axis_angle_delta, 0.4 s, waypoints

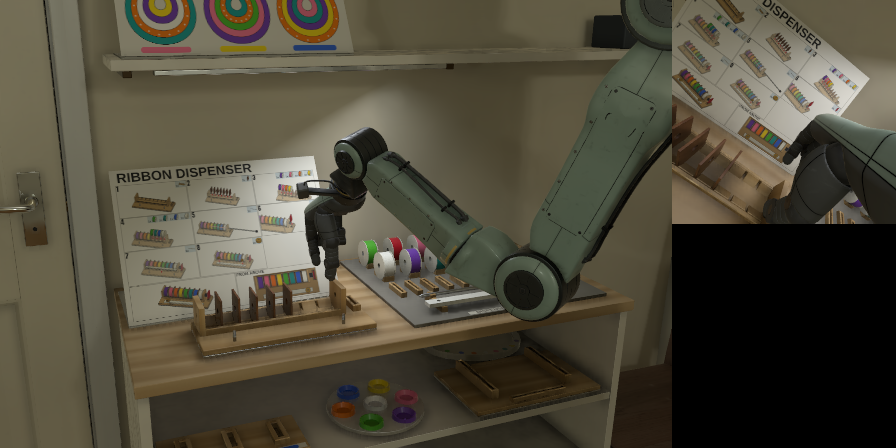R 644 90 107, 1 1 -100, 95 -32 1, 36, tips 19 18 149, 19 94 150, 8 53 89, -13 49 79. Base. Camera -320 851 542, 74 -61 -28, -64 -77 0

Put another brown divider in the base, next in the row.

position: -3.0 -14.5 -0.7; rotation: -0.73 0.59 -0.33 0.3; gripper: 3.7; thumb: 0.0 -0.1 0.0; index: 0.0 0.1 0.0; middle: 0.0 0.0 0.0; ring: 0.0 0.0 0.0
base: 0.0 0.0 0.0
